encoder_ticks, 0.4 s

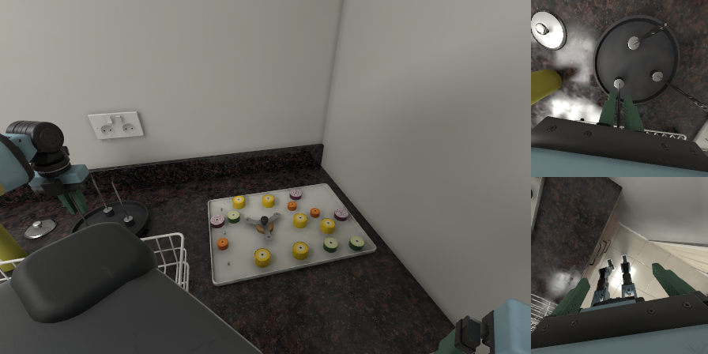R joints 164 15 -137 134 135 -43 72, 272 -111 239, 9 0 -100, 0 -100 0, 110. L joints 113 110 -102 82 84 -93 -162, 183 740 127, 0 0 -100, 71 -71 0, 15. Torso joints 522. Base. Head 35 34. Camera 77 51 554, 68 47 -56, 57 -82 0
3912,2221,489,3578,3581,1554,2872,110,3336,3294,885,2985,3003,989,208,15,522,0,0,2048,2445,2436

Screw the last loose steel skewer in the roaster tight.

3915,2222,491,3578,3582,1553,2872,110,3337,3302,896,2991,3005,987,490,15,521,0,0,2048,2444,2436
